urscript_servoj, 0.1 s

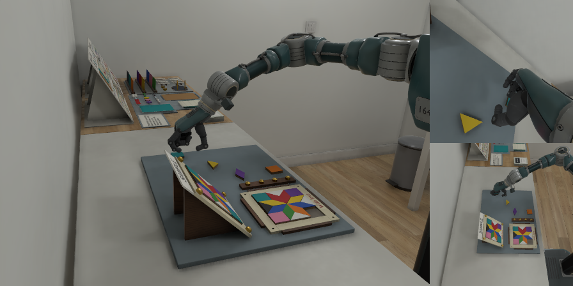R joints 86 73 -102 95 65 -41 36, 578 -383 870, 1 0 -100, 100 -3 1, 27, tips 16 18 107, 17 76 107, 7 44 74, -10 40 66, -21 39 60. Torso joints 665. Base. Camera 831 564 1287, -31 -88 -37, -94 33 2
servoj([1.5037, 1.2813, -1.7820, 1.6543, 1.1362, -0.7229, 0.6320])
rq_move(183)
set_thumb([0.016, 0.018, 0.107])
set_index([0.017, 0.076, 0.107])
set_middle([0.007, 0.044, 0.074])
set_ring([-0.010, 0.040, 0.066])
set_little([-0.021, 0.039, 0.060])
set_torso([0.665])
set_base([0.000, 0.000, 0.0000])

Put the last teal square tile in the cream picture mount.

servoj([1.4869, 1.2650, -1.7640, 1.4995, 1.2733, -0.6793, 0.4597])
set_thumb([0.016, 0.017, 0.106])
set_index([0.017, 0.075, 0.108])
set_base([0.000, 0.000, -0.0001])
